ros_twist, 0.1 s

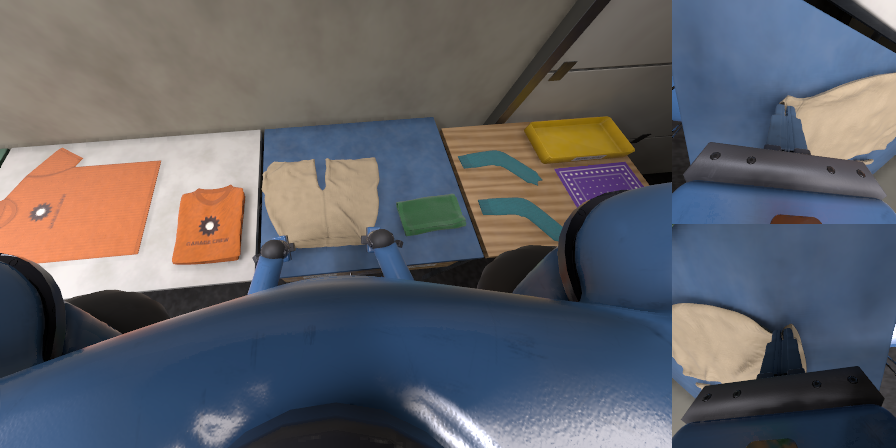R 378 -177 829, 34 0 -94, -94 8 -34, 3. L 377 167 829, 34 -1 -94, 94 8 34, 2. Base. Head -6 67. Camera 88 -6 1724, 38 -4 -92, -11 -99 0

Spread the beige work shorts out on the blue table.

right_twist: {linear: {x: 0.001, y: 0.000, z: -0.005}, angular: {x: 0.00, y: 0.00, z: 0.00}}
right_gripper: {position: 0.034}
left_twist: {linear: {x: 0.001, y: 0.000, z: 0.004}, angular: {x: 0.00, y: 0.00, z: 0.00}}
left_gripper: {position: 0.034}
cmd_vel: {linear: {x: 0.000, y: 0.000}, angular: {z: 0.00}}
head: {pan: 0.00, tilt: 0.00}
